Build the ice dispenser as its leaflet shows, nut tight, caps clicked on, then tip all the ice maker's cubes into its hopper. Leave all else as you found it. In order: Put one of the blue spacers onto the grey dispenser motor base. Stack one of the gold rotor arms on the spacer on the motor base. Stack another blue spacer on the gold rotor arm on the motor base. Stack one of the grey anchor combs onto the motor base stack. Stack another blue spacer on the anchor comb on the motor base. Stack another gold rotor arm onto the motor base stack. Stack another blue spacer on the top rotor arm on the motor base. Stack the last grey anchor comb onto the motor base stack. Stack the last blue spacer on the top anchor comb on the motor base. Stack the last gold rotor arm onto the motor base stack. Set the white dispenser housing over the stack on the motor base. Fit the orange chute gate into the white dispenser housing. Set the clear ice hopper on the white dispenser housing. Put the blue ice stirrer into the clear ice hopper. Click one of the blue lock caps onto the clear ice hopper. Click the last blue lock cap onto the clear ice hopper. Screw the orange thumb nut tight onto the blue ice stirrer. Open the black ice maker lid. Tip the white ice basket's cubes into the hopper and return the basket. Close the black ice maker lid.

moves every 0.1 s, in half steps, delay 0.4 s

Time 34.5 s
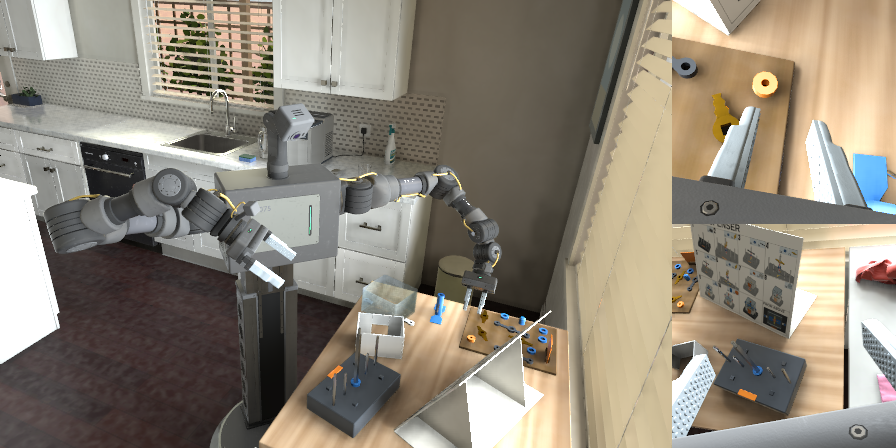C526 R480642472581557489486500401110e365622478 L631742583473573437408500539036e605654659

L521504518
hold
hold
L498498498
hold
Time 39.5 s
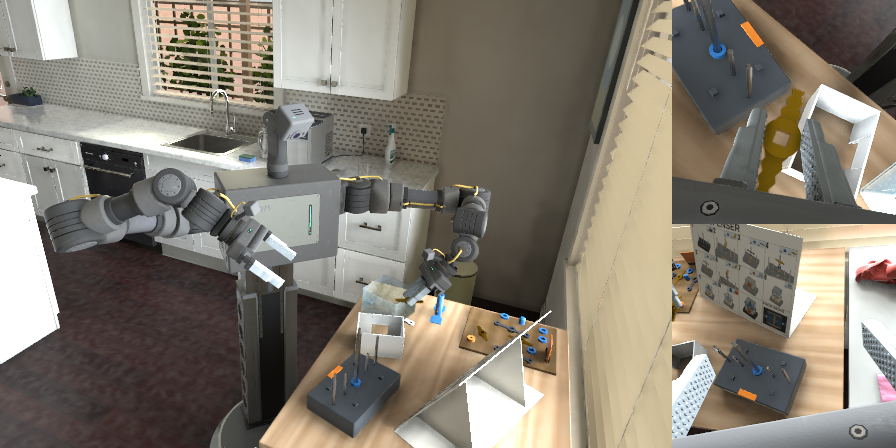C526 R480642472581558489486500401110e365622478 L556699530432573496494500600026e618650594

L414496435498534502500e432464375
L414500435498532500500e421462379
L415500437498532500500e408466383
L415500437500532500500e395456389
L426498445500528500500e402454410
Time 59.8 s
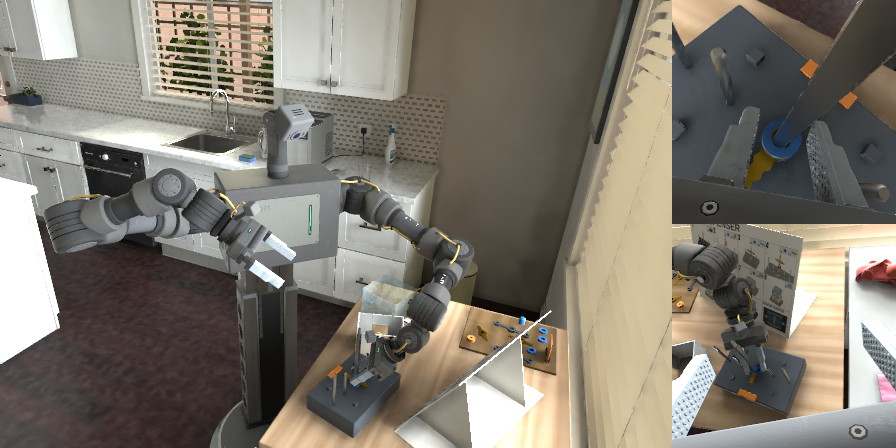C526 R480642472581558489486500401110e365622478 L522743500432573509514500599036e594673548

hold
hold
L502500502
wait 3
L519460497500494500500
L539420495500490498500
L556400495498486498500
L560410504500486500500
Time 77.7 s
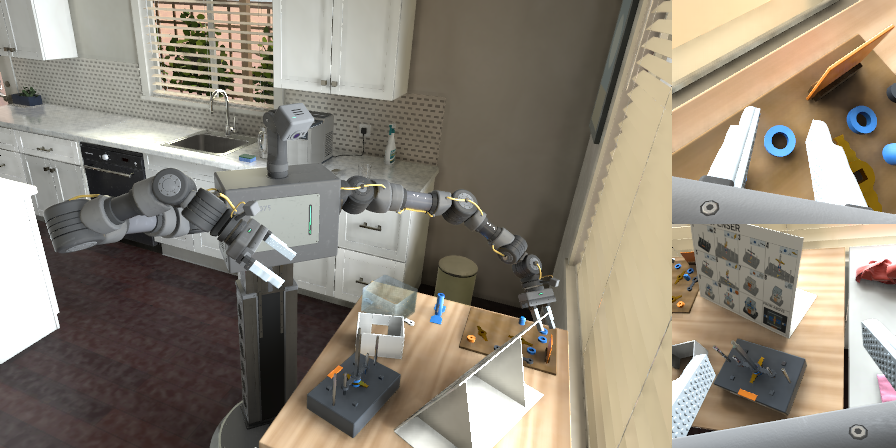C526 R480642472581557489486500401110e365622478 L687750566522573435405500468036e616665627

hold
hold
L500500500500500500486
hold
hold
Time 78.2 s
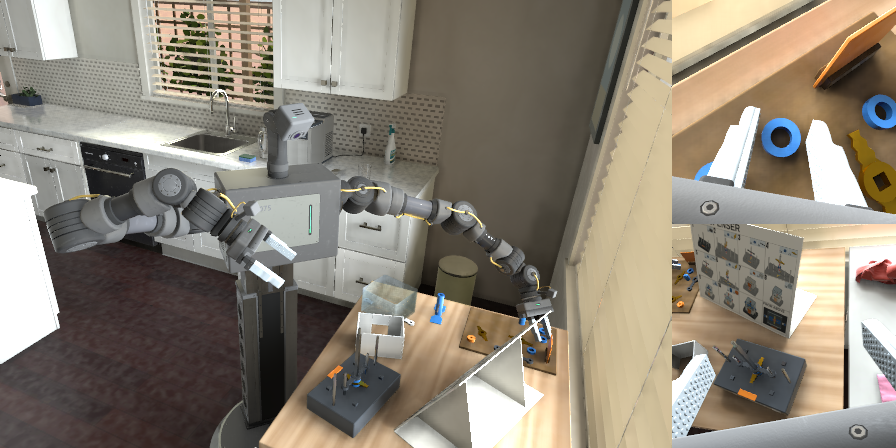C526 R480642472581558489486500401110e365622478 L687758565522573435405500468036e615673622

hold
L496494499
L477472490500506500494
L455450478500514500500
L432448470500526500500
L417456464500536500500
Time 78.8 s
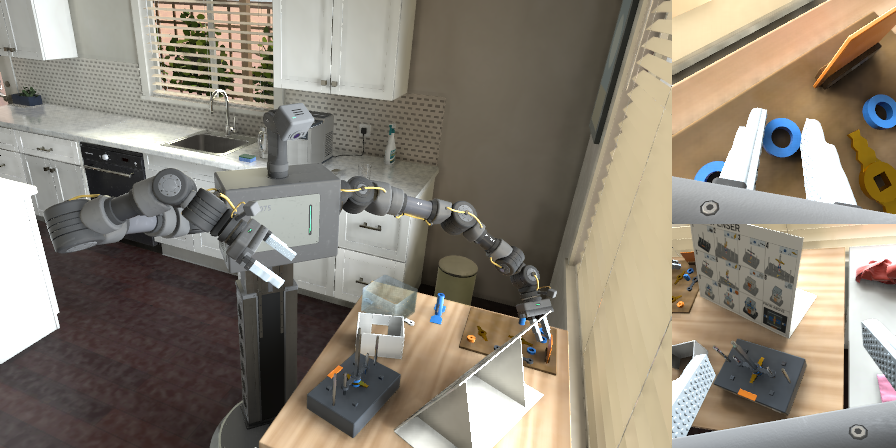C526 R480642472581558489486500401110e365622478 L687758565522573435405500468027e615673622

L406462458500540500500
L402464455500538500500
L396464454500538502500
L394462454500538502500
L396460454500538502500
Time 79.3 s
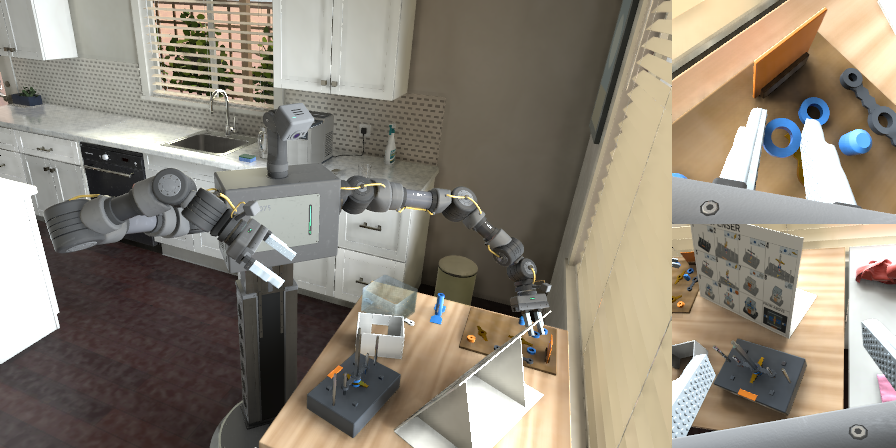C526 R480642472581557489486500401110e365622478 L675749560512573433401500483027e616662630

L396462454500538500500
L398464456500538500500
L398464456500538502500
L398462456500540502500
L396462456500538502500
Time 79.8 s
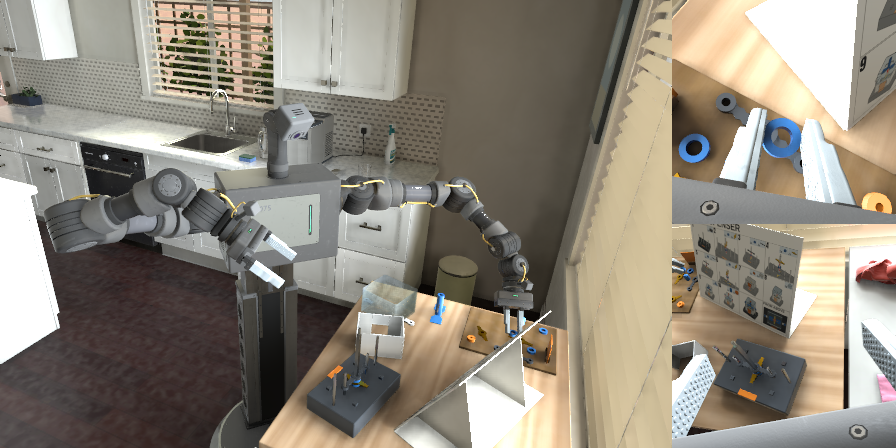C526 R480642472581558489486500401110e365622478 L649739548490573433401500516027e615656635

L396462454500538500500
L398462456502538500500
L400462459502538500500
L400462459500538502500e509502447
L400464459500538502500e506500440
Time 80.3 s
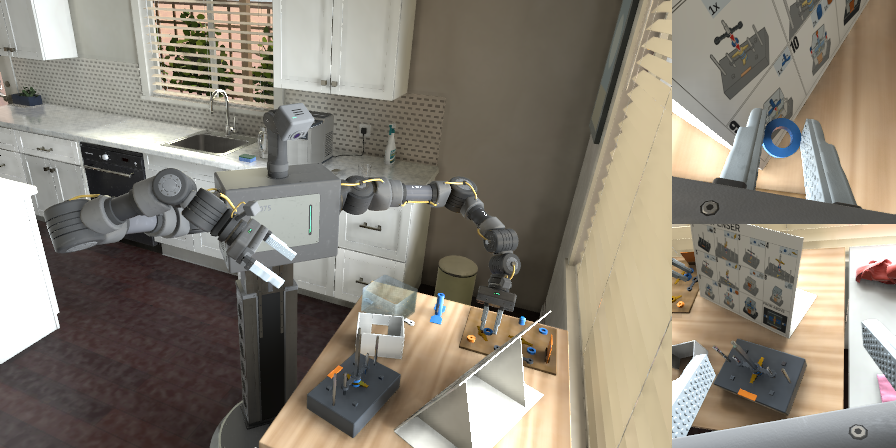C526 R480642472581558489486500401110e365622478 L623730537468573440412500547027e616655632

L400462459500536500500
L398462458500538500500
L399462461500538500500
L401464461500536502500
L401462459500536502500
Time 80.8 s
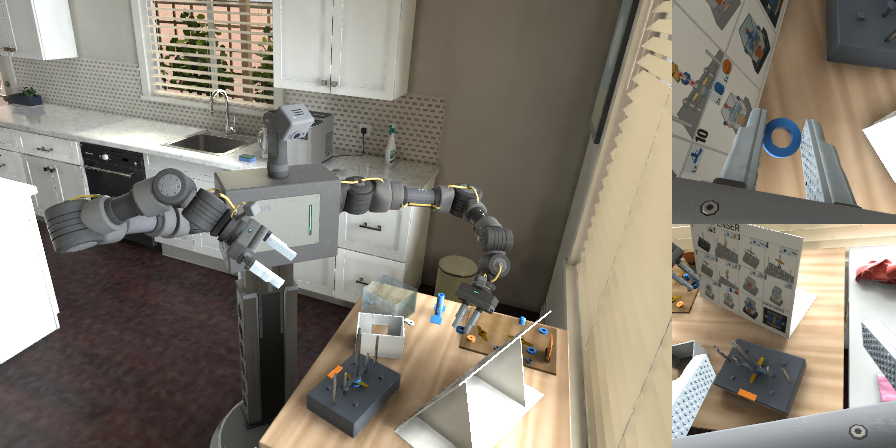C526 R480642472581558489486500401110e365622478 L595719525449573455434500575027e619656616

L403462459500538500500
L401462459500538500500e481482395
L401464461500536500500
L403462461500536500500
L403462461500538500500
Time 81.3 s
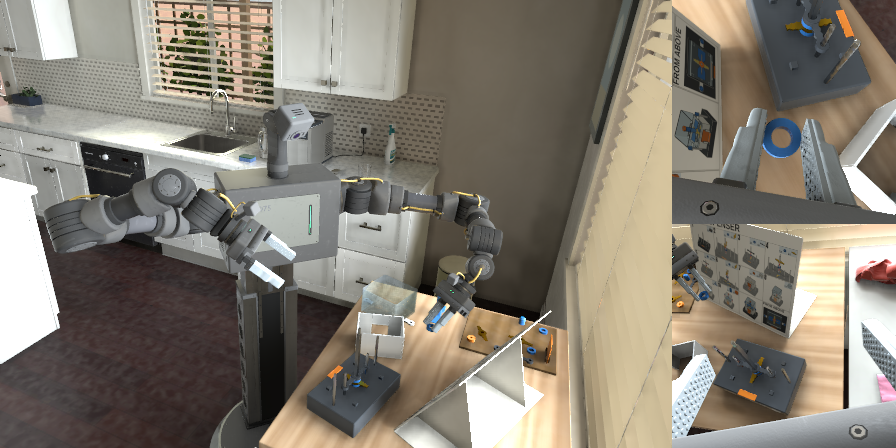C526 R480642472581558489486500401110e365622478 L572711516438573472458500591027e618657599

L403462461500538500500e450464388
L403464461500536500500e445454393
L411466465500534500500e440454402
L441478478500522500500e456468438
L477490492e482490477
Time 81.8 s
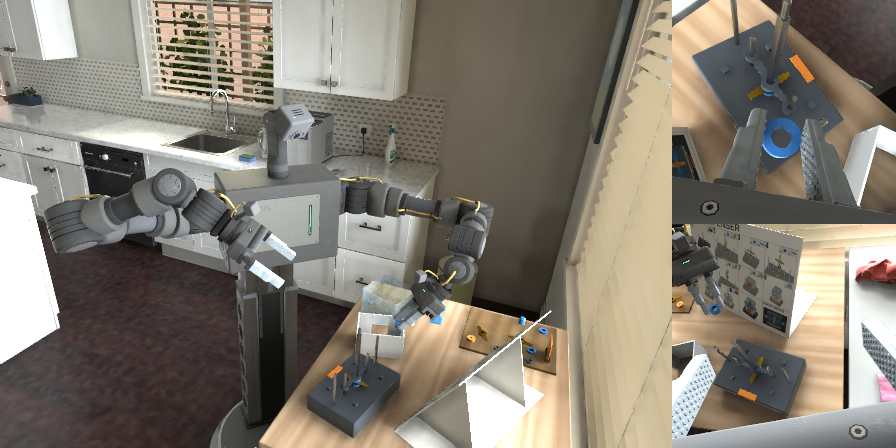C526 R480642472581558489486500401110e365622478 L548701506432573494491500600027e611652571

hold
hold
hold
hold
L496500497
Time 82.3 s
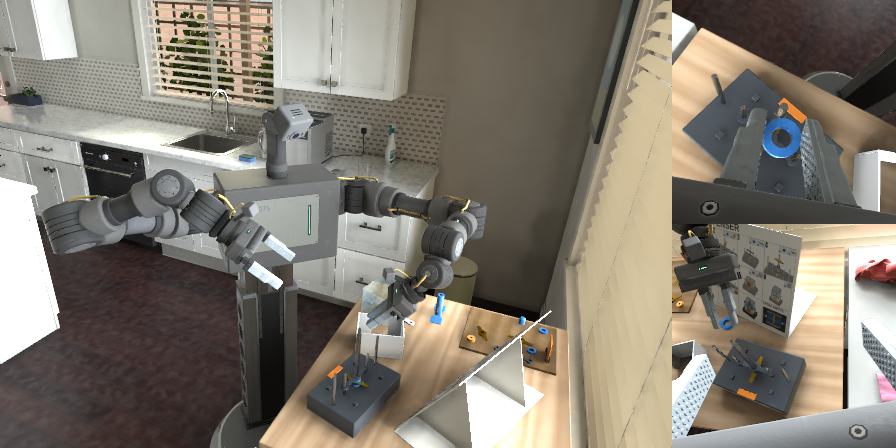C526 R479642471581557489486500401110e365622478 L530695499433574510514500599027e600643552

L496500497
hold
hold
hold
hold
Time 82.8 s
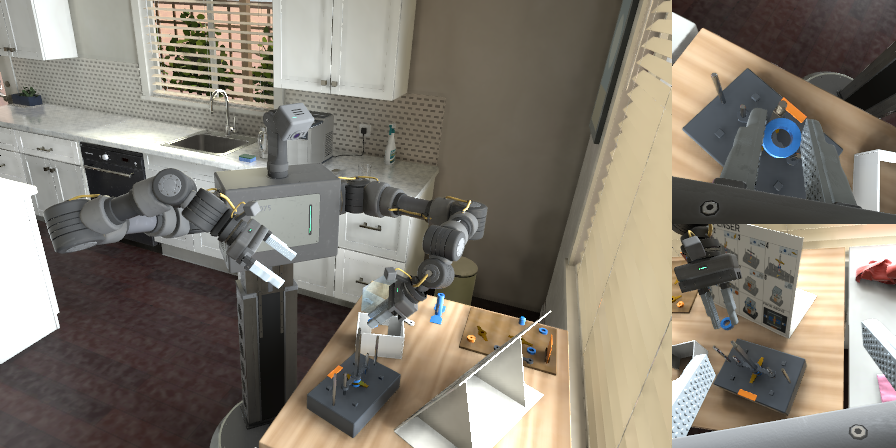C526 R480642472581557489486500401110e365622478 L530695499433573509513500599027e600644552

hold
L486504502
L471508503
L463510504
L465510504
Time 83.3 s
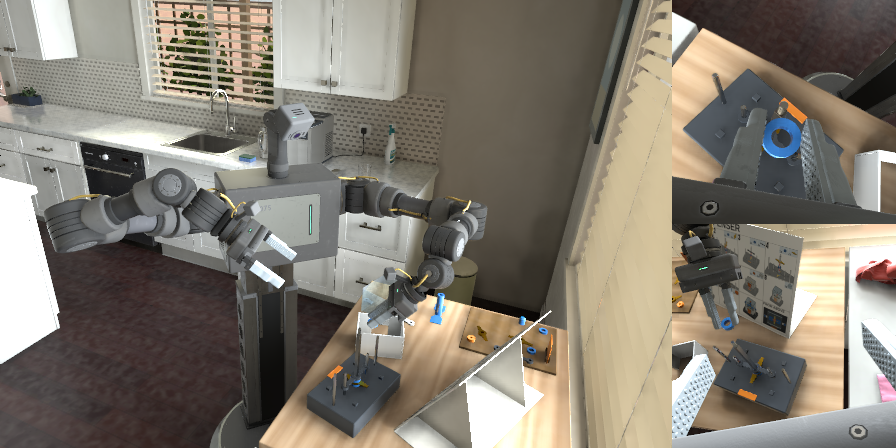C526 R480642472581558489486500401110e365622478 L530695499433573509513500599027e600644552

L475514504
L486518502
L494522501
L498526502
L500530500
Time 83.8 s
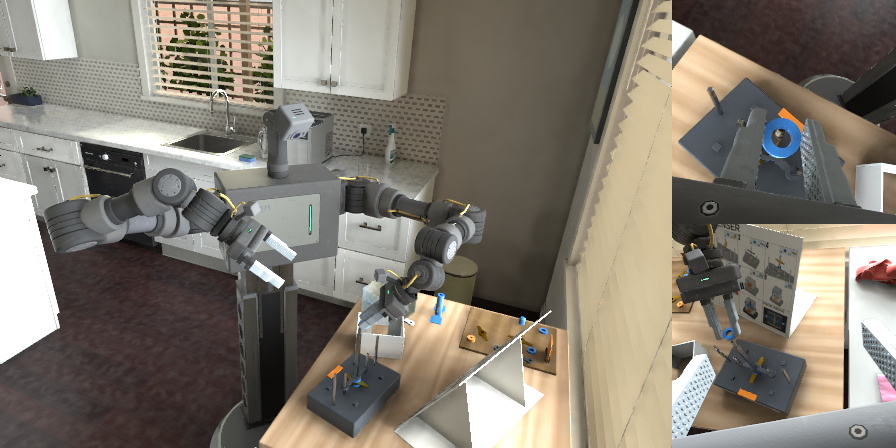C526 R480642472581558489486500401110e365622478 L524697500433573509513500599027e599646550

L500536500
L500552500
L500570500
L500580500
L500580500
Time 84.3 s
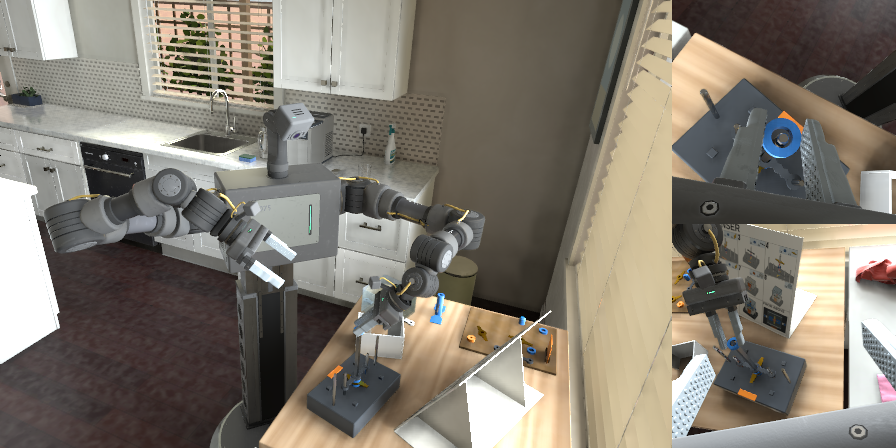C526 R480642472581558489486500401110e365622478 L522703500432573509513500599027e598650550

L500578500
L500578500
L500574500
L500568500
L500550500
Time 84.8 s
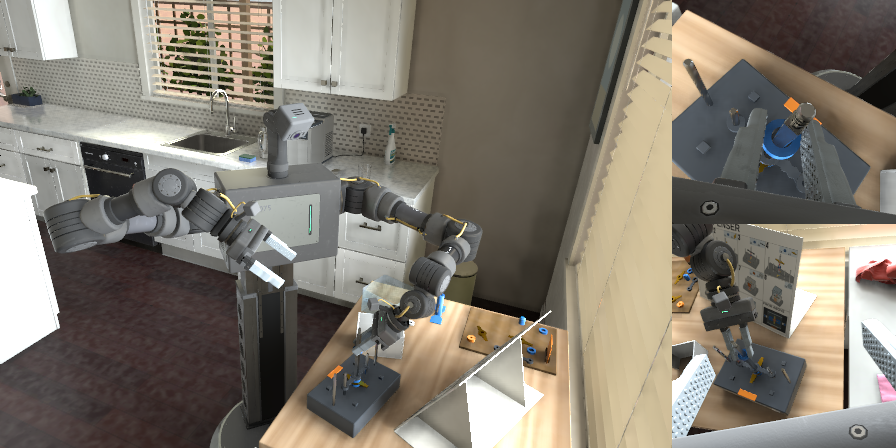C526 R480642472581558489486500401110e365622478 L522720500432573509513500599026e597659549

L500530500
L500512500
L500502500500500500510
L500500500
hold
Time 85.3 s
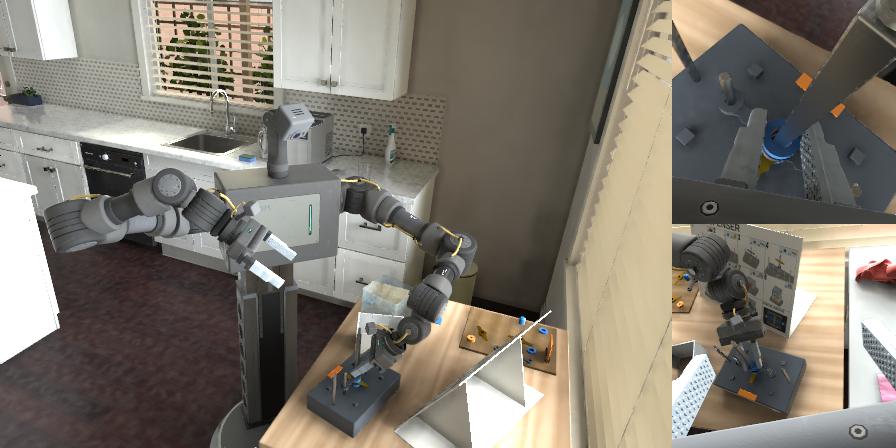C526 R480642472581558489486500401110e365622478 L522738500432573509513500599026e595669548

hold
hold
hold
hold
hold
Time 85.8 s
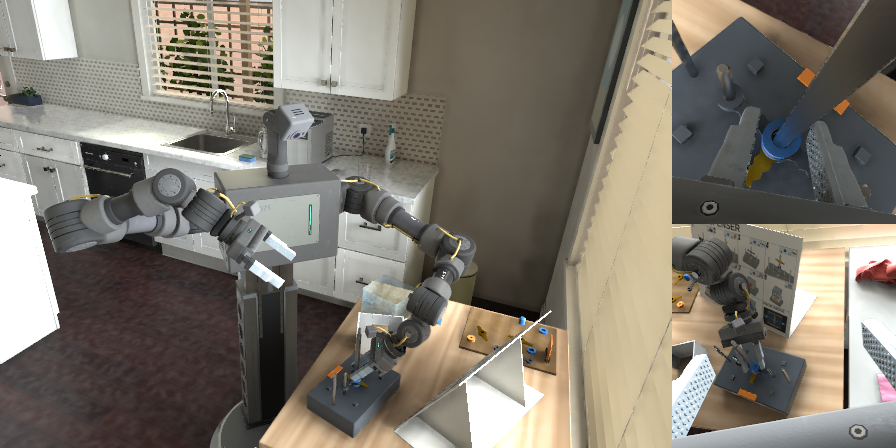C526 R480642472581558489486500401110e365622478 L522739500432573509513500599036e595670548

L502498502
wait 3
L525464496500496500500
L552430495500492500500
L575420503500488498500
L580442520500484498500
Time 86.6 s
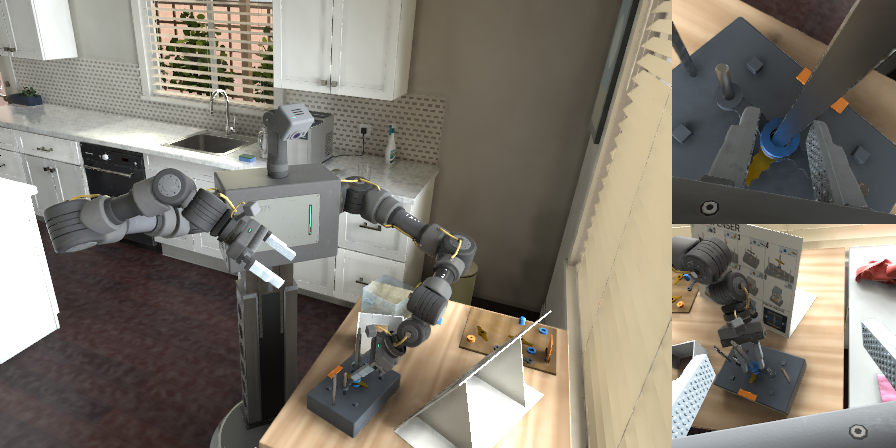C526 R480642472581558489486500401110e365622478 L522739500432573509513500599036e595670549

L583468536500476498500
L585492547503468496500
L586510555503466496500
L587518561503466496500
L587520563502466498500
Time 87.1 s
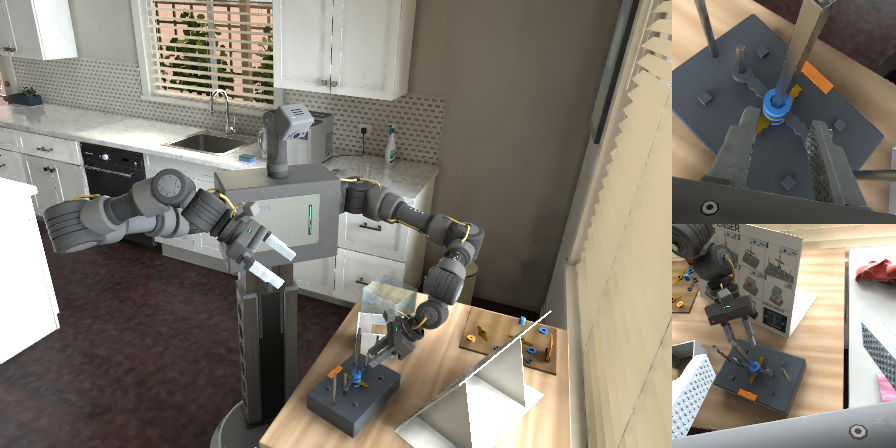C526 R480642472581557489486500401110e365622478 L535725501433574504505500600036e603661557

L589520564502466498500
L587522563503466496500
L587522563503466496500
L589522564503466496500
L589522564503468496500
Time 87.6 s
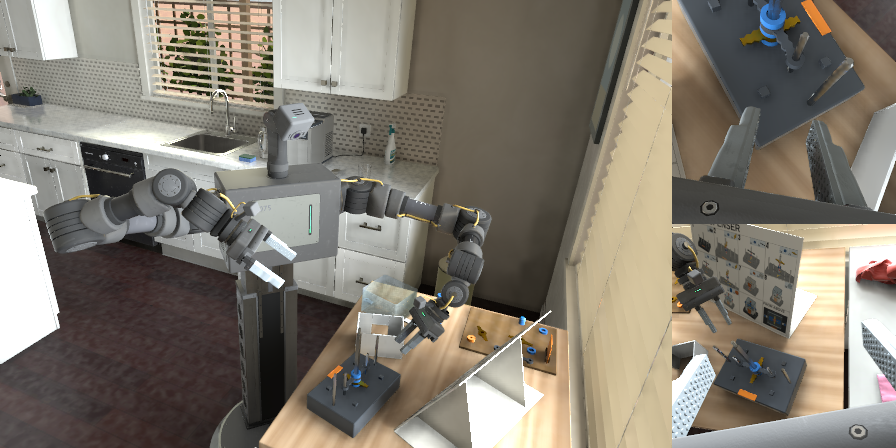C526 R480642472581557489486500401110e365622478 L557727515436576486476498597036e615662585

L589522564503468496500
L589522564503466496500
L591522564503466496500
L589522564503466496500
L589522564503466496500
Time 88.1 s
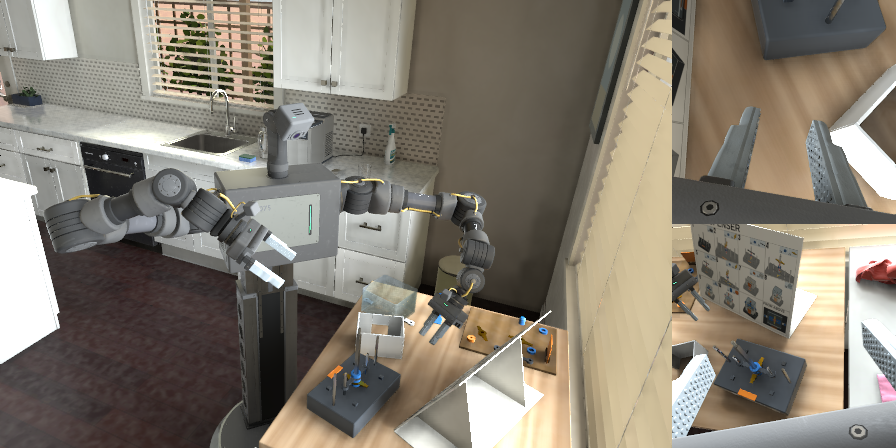C526 R480642472581557489486500401110e365622478 L579732531445578469448497586036e619660613

L590520566503466496500
L590520566503466496500
L589520564503468496500
L589522564503468496500
L590522566503466496500
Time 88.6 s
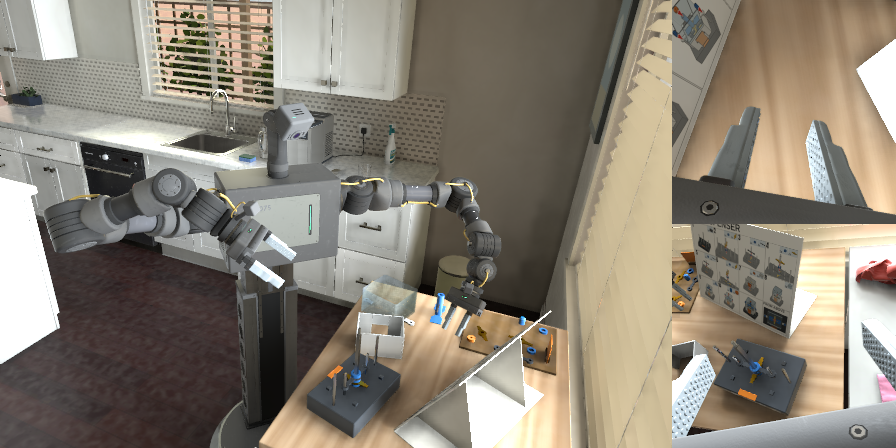C526 R480642472581557489486500401110e365622478 L605739549460580456423498564036e615654636

L592522566501466496500e489494531
L587520563501468496500
L556512540501480496500
hold
hold
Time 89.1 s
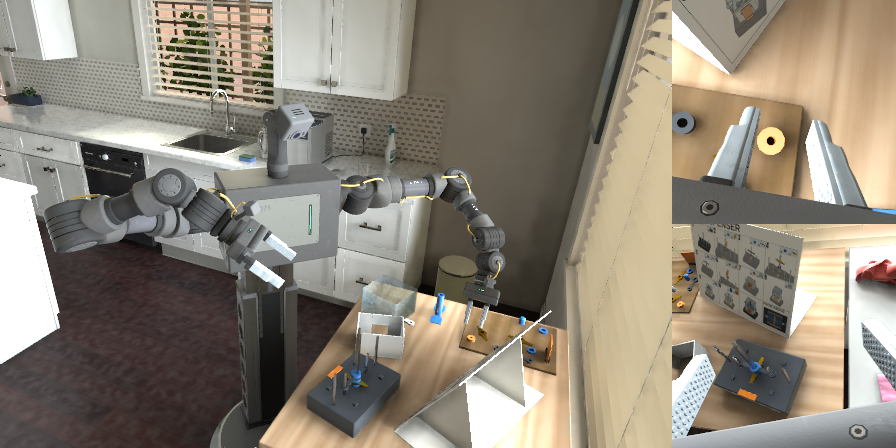C526 R480642472581557489486500401110e365622478 L625743564475582449409498542036e612650644

hold
L498500500
L498512500500498500500
L496536497502496500500
L495552493
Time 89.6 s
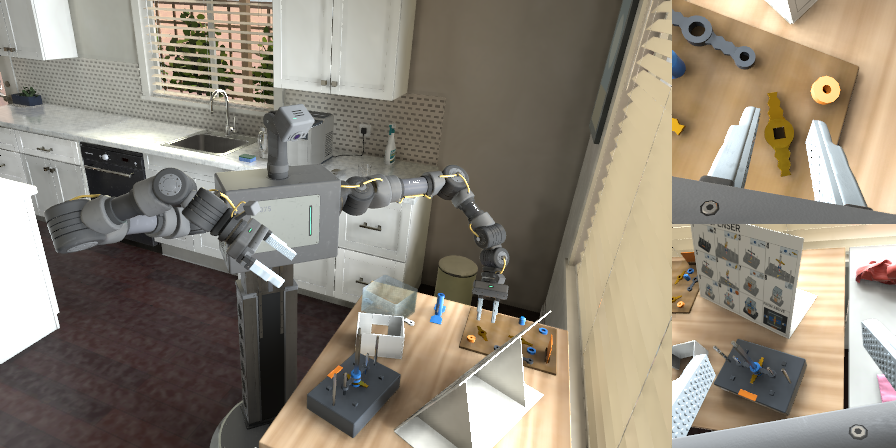C526 R480642472581558489486500401110e365622478 L637746573484583446404500528036e611650647

L497556493
L500544498
L498526500
L498510502
hold
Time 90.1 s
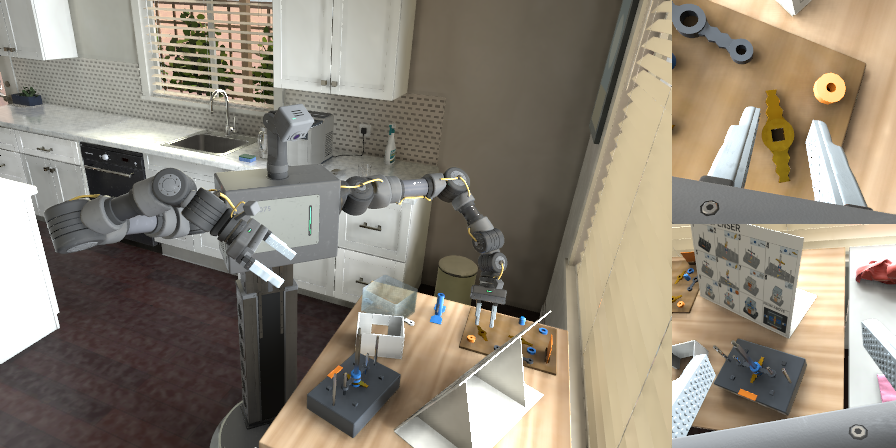C526 R480642472581558489486500401110e365622478 L636754572485583447404500527036e613653643

L500500500
hold
L500500498500500500486
L500500500
hold
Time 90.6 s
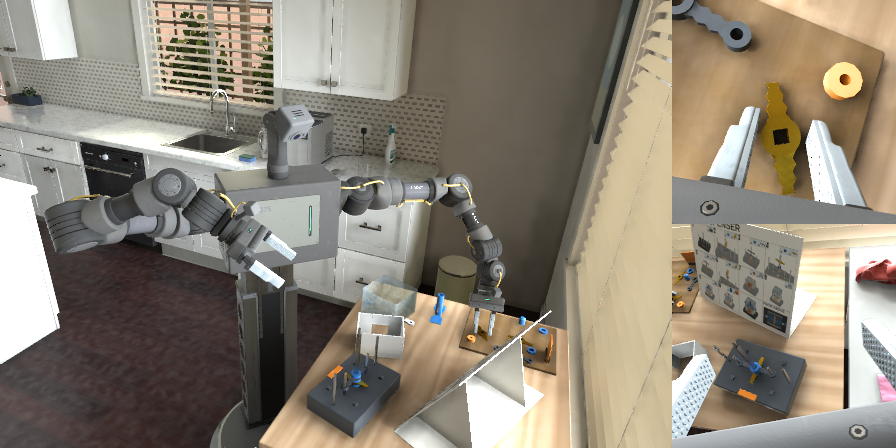C526 R480642472581557489486500401110e365622478 L636759572485583447404500527036e613655641

hold
L487482492500502500500
L464452476500506500494
L440434457498512500500
L422436448500518500500
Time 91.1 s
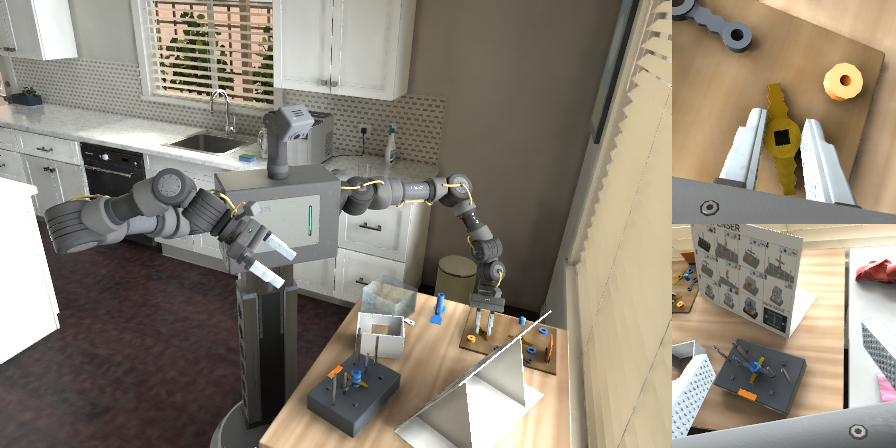C526 R480642472581558489486500401110e365622478 L636759572485583447404500527027e613655641

L413444441500520502500
L411448438500518502500
L411450436500518502500
L411452438500518500500
L411450438500518500500
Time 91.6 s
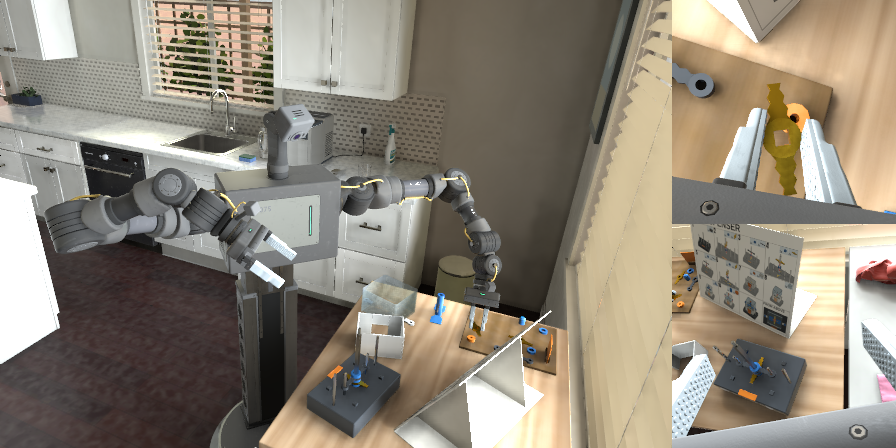C526 R480642472581558489486500401110e365622478 L626748565482583447406500534027e612651644

L411450438500518500500
L411450438500518500500e517510446
L411452438500518500500e517508438
L411452438500518502500e518506428
L411454438500518502500e516506418
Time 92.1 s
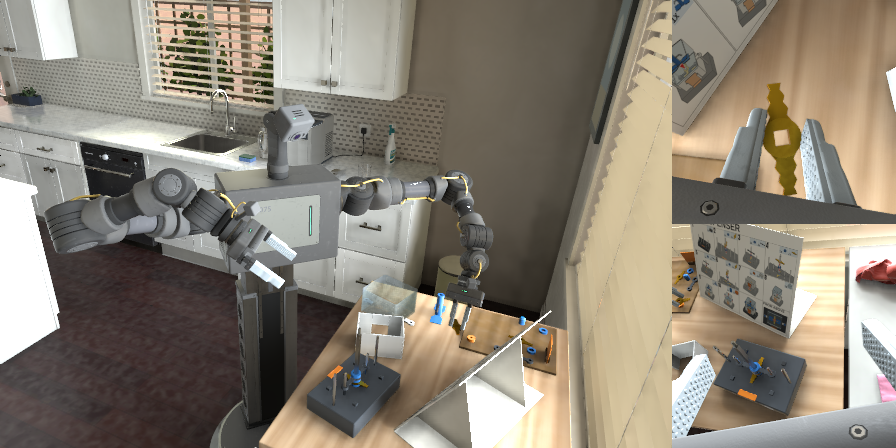C526 R480642472581558489486500401110e365622478 L601734547473583452413500549027e615653637

L411450438500518500500
L411450440500518500500
L411450440500518500500
L411450438500518502500
L411450438500518502500
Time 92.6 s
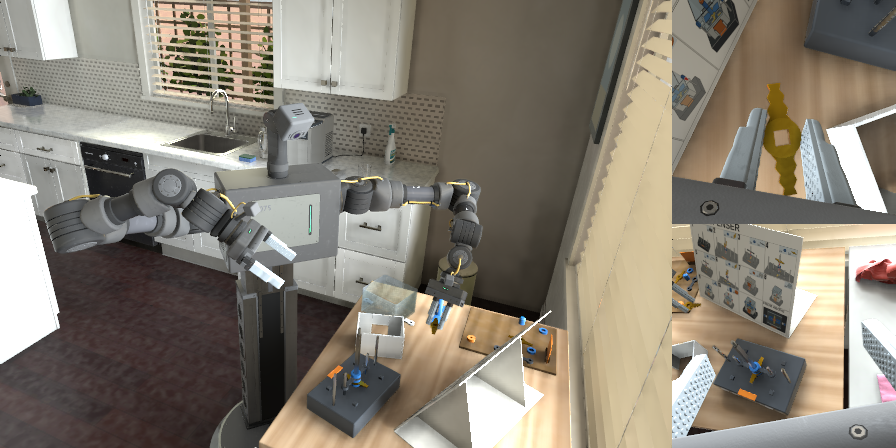C526 R480642472581558489486500401110e365622478 L581723533466583456421500561027e618654623

L411450438500518500500
L411450438500518500500
L411452440500518500500
L411452440500518500500e462466390
L413450441498518500500
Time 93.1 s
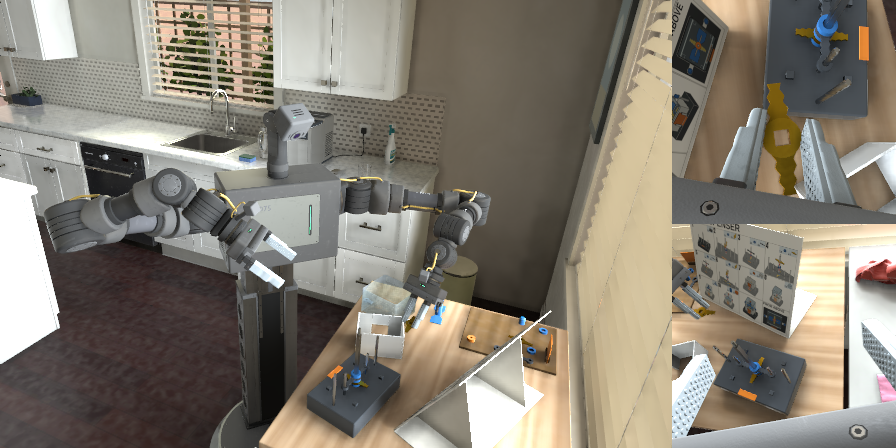C526 R480642472581558489486500401110e365622478 L558710518459583462432500573027e618654597

L431460454500514500500
L464478476
hold
hold
hold
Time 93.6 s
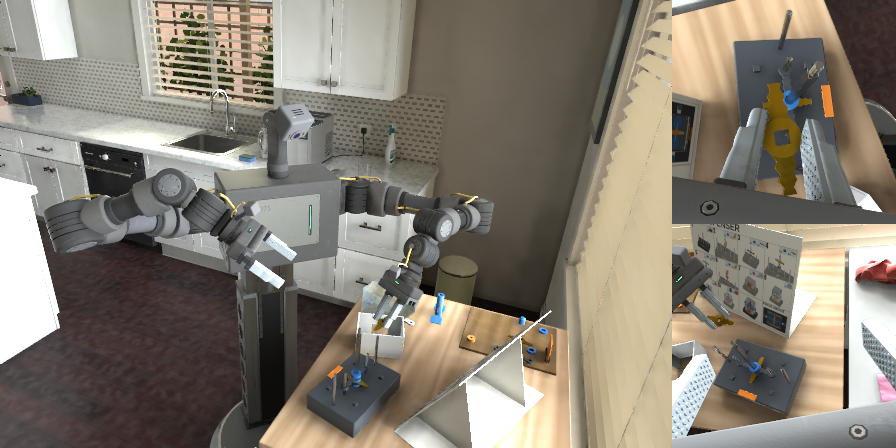C526 R480642472581558489486500401110e365622478 L536698502454583469444500583027e610646568

hold
hold
L496502497
hold
hold
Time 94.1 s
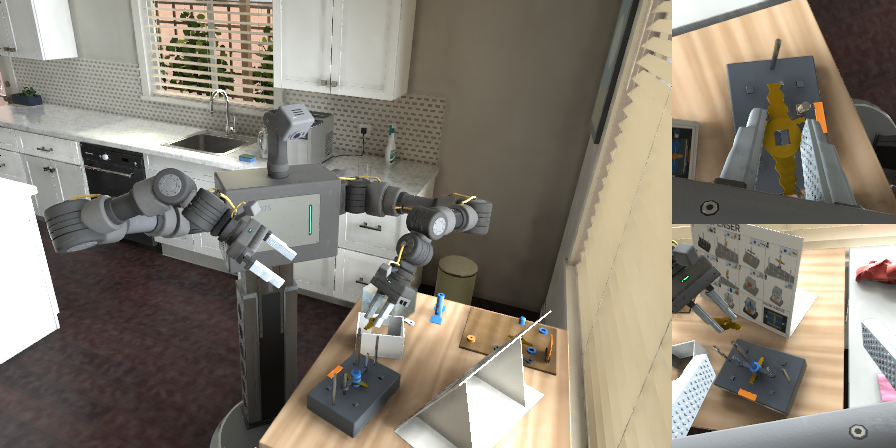C526 R480642472581558489486500401110e365622478 L531695499453583470447500585027e607645563

hold
L484504501
L465508500500498500500
L456510499
L460512497498498500500
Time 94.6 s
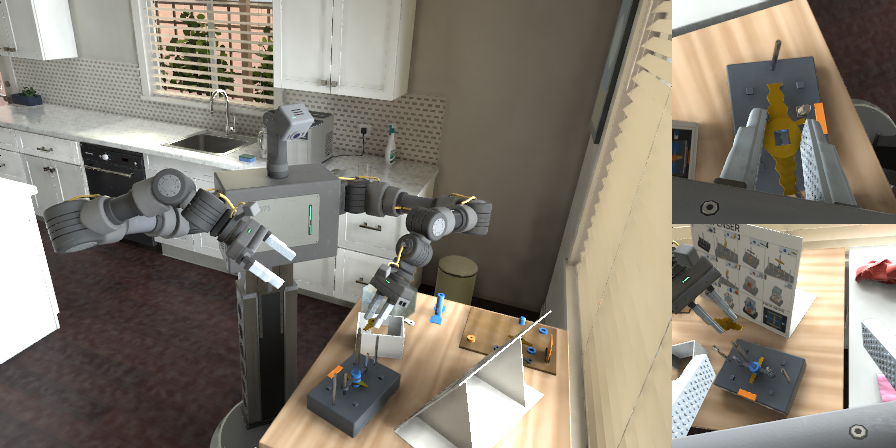C526 R480642472581558489486500401110e365622478 L531696499453583471447500585027e607645562

L474516498
L490520500
L500522502
L502524502
L500526500
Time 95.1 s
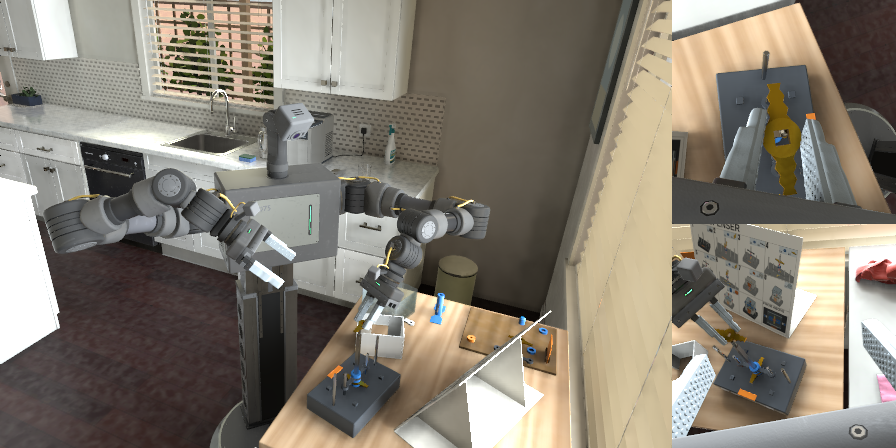C526 R480642472581557489486500401110e365622478 L524698499453583470446500584027e604646557

L498530500
L500546500
L500564500
L500576500
L500576500
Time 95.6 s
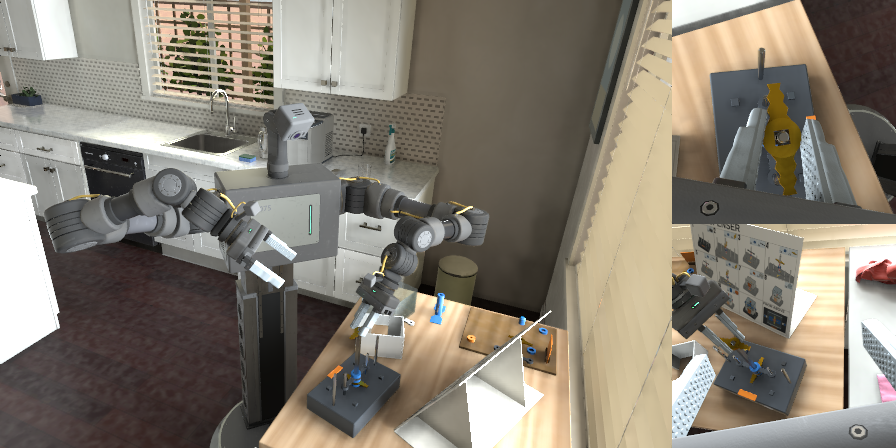C526 R480642472581558489486500401110e365622478 L522704499453583469446500584027e603650556

L500574500
L500574500e497546508
L500570500e495538505
L500562500
L500544500
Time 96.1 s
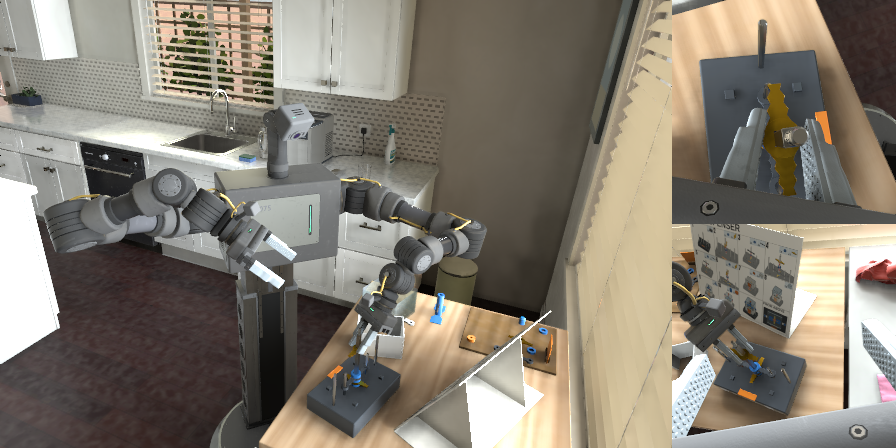C526 R480642472581558489486500401110e365622478 L522719499453583469446500584027e603661557

L500526500
L500512500
L500504500500500500510
L500500500500500500509
hold
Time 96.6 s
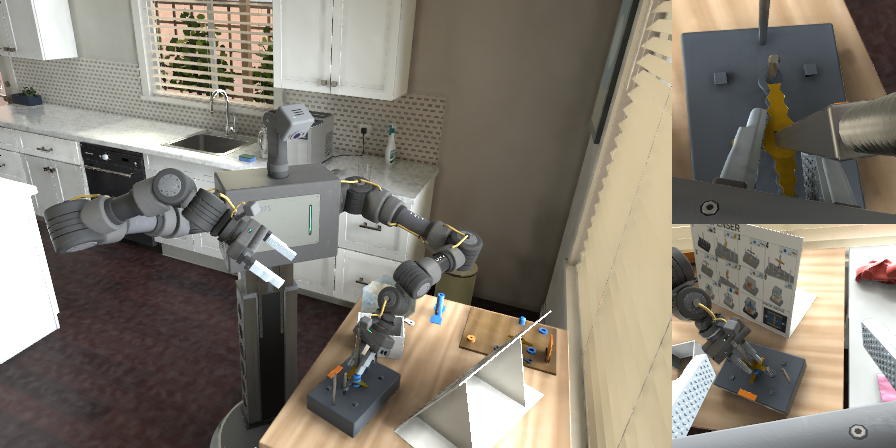C526 R480642472581558489486500401110e365622478 L522736499453583469446500584027e602672559

hold
hold
hold
L500498500
hold
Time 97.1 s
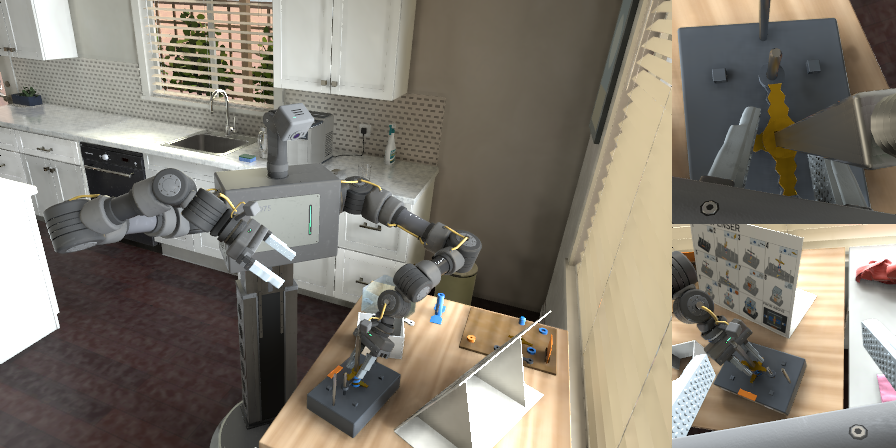C526 R480642472581558489486500401110e365622478 L522737499453583469445500584036e602673559

L502498500
hold
hold
L500498500
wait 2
L502456502500496500500
L510414504500492502500
L540412517500486502500
L570444532500480502500
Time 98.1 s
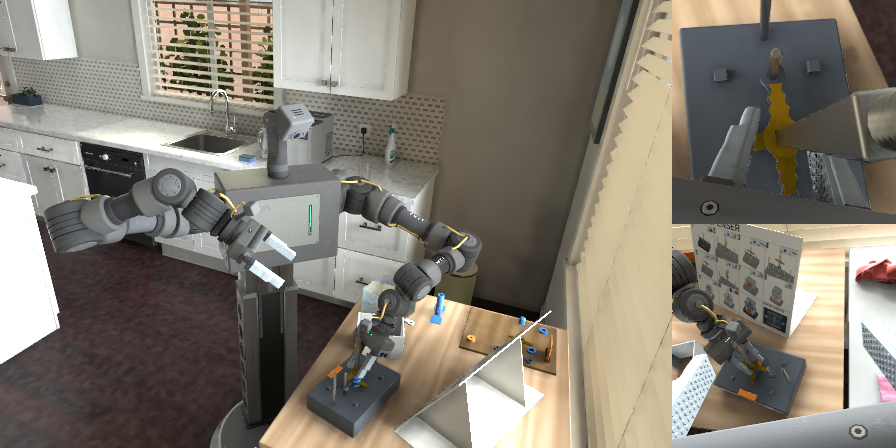C526 R480642472581558489486500401110e365622478 L522737499453583469445500584036e602672559

L594476544498474502500
L604498546498472502500
L605512548498474502500
L604514546498474502500
L604512546498474502500e525488618
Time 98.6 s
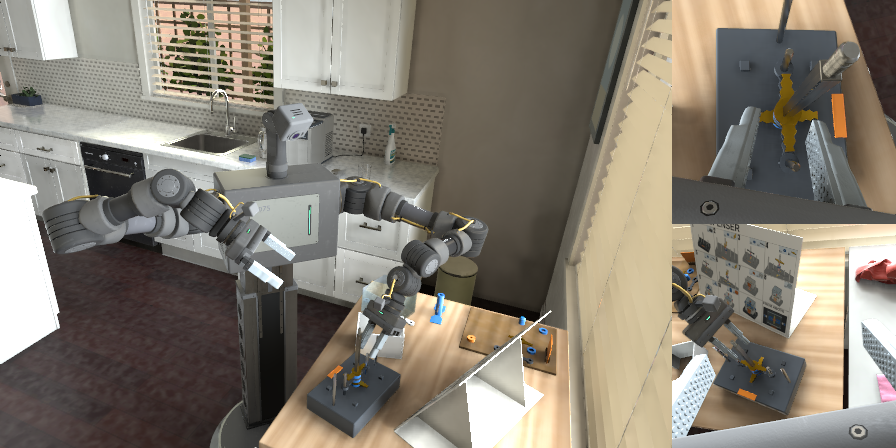C526 R479642472581557489486500401110e365622478 L532721503456582463436500577036e608663566

L603512548498474502500e517486616
L605514548498474502500e509486613
L605516548498476502500e502486606
L606514546498476502500e498478597
L605514548498474502500
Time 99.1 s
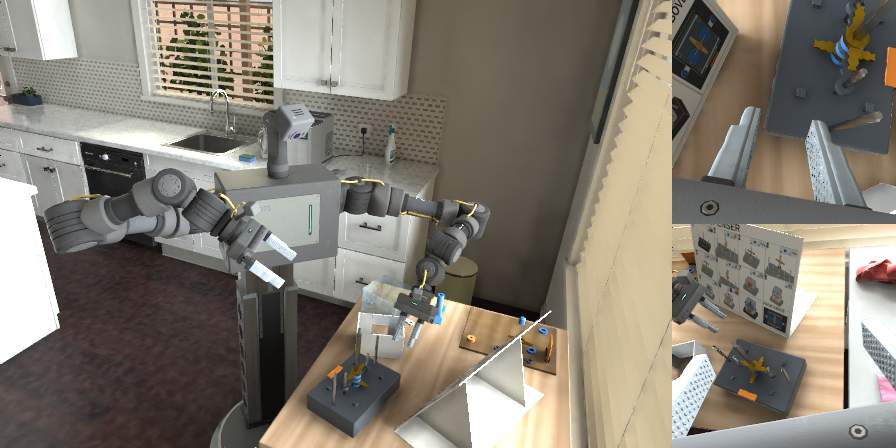C526 R480642472581557489486500401110e365622478 L561724516466580451418501558036e618661601

L603514548498474502500
L603514548498474502500
L605516548498474500500
L605516548498474500500
L605518548498474500500
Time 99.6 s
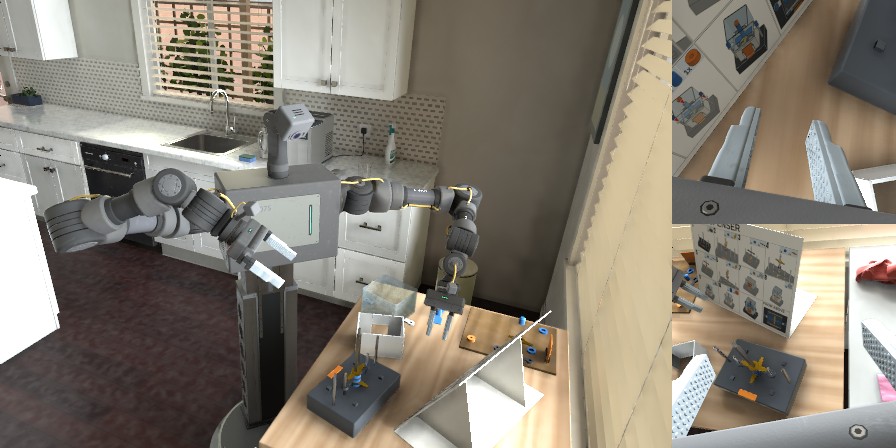C526 R480642472581558489486500401110e365622478 L586728527475579444408500540036e618657622

L605518548498474500500
L603518548498474500500
L605518548498474500500
L605518548496474499500
L605518548496474499500
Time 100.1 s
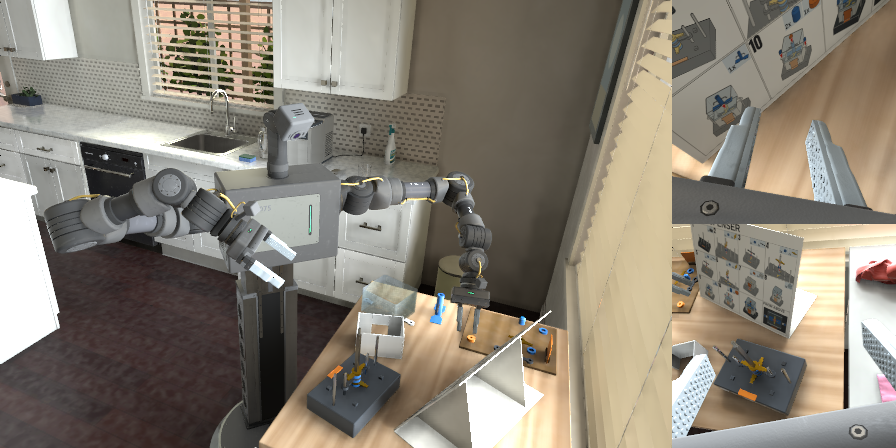C526 R480642472581557489486500401110e365622478 L615732540490578438401500516036e614652640

L605520548498474500500
L605518548498474498500
L605518550498474498500
L603518550496472499500
L605520550496472499500
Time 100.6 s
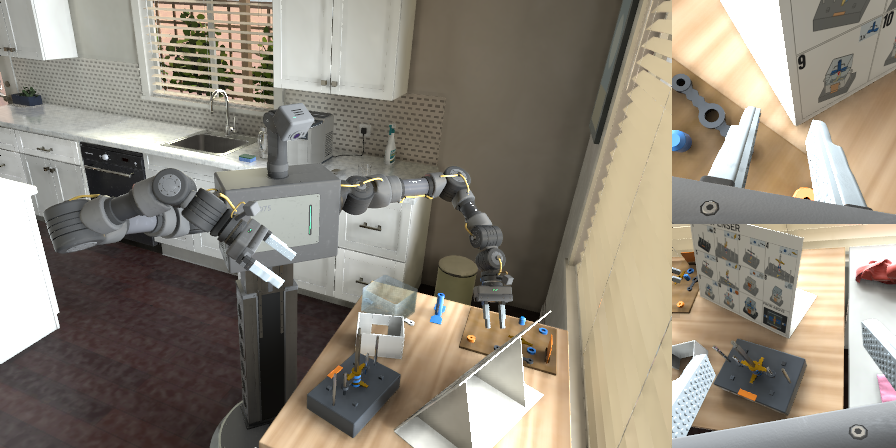C526 R480642472581557489486500401110e365622478 L639736551502576435400500496036e612650644

L605520550498474500500
L605518550498474498500
L605518550498474498500
L605518550498474500500
L597518547498476500500
